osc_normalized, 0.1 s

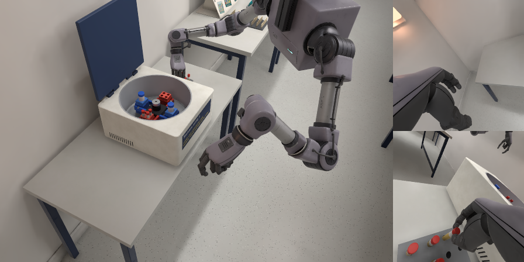R 365 -460 107, 0 0 -100, 9 100 -1, 2, tips 14 34 124, 21 58 125, 5 43 69, -11 40 61, -27 38 55. L 504 400 401, 0 1 -100, -100 0 0, 62, tips 15 -8 125, 24 -85 125, 5 -85 126, -11 -40 66, -27 -38 59. Base. Camera 785 957 1183, -25 -66 -71, -95 31 4

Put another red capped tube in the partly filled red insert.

[0.005, 0.006, 0.105, 0.000, 0.000, 0.000, 1.00, 0.000, 0.000, 0.000, 0.000, 0.000, 0.000, 0.000, 0.000, -0.006, 0.000, 0.006, -0.006, 0.000, 0.006, -0.010, 0.000, 0.000, 0.000, 0.000, 0.000, 0.000, -0.28, 0.000, 0.000, 0.000, 0.000, 0.000, 0.000, 0.000, 0.000, 0.000, 0.000, 0.000, 0.000, 0.000, 0.000, 0.000, 0.000, 0.000, 0.000]
